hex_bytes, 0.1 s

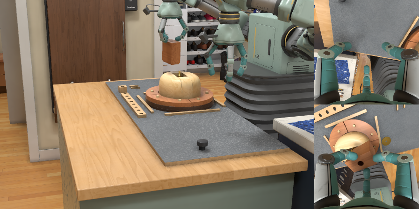R 47 240 1715, 0 100 1, 52 0 85, 40, tips 0 -31 134, 21 12 131, -24 15 132. L 210 280 1306, 0 100 0, -85 0 52, 82, tips 0 49 146, 42 -24 147, -43 -25 146. Base. Camera 479, 0 28 96, 100 0 0

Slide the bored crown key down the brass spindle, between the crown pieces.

75E7C181C7FF802889D168008008008008008008008008008037FD8018008008006C3800800800800800800800800800800800800
